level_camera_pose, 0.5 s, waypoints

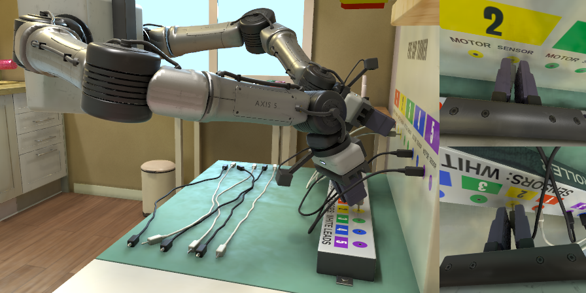R 243 249 717, 45 88 13, -29 1 96, 10. L 357 151 877, 85 45 -26, -30 0 -96, 10. Base. Camera 323, 0 22 98, 100 -1 0
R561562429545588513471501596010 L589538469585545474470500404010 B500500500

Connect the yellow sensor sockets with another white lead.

R560567429542590513471500596000 L593537469586544473470500405000
